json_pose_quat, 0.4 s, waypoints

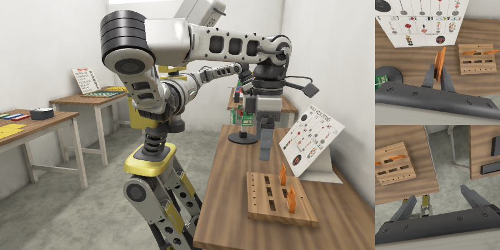R 348 -320 1069, 0 0 -100, 0 -100 0, 110. L 392 309 1026, 48 -12 -87, -26 -97 0, 16. Base. Camera 286 -832 1277, -22 93 -31, 97 22 -1
{"right": {"position": [0.348, -0.320, 1.069], "rotation": [0.000, -1.000, 0.000, 0.000], "gripper": 0.110}, "left": {"position": [0.392, 0.309, 1.026], "rotation": [0.031, 0.959, -0.125, 0.254], "gripper": 0.016}, "base": [0.000, 0.000, 0.000]}

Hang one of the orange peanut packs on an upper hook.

{"right": {"position": [0.348, -0.320, 1.070]}, "left": {"position": [0.352, 0.468, 1.049], "rotation": [-0.033, 0.960, 0.115, 0.255], "gripper": 0.014}}
